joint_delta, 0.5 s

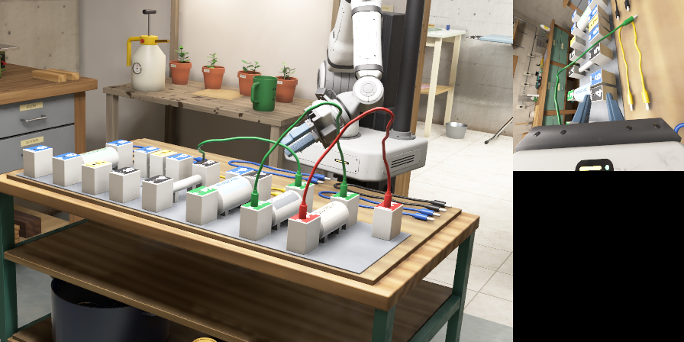R joints -44 30 116 -78 57 19, 550 217 1000, 68 -48 -56, -68 -14 -72, 28. Torso joints 512. Base. Camera 1876 1263 1424, -73 -63 -28, -66 75 6

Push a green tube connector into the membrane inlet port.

R536483492586482608500 B500500500
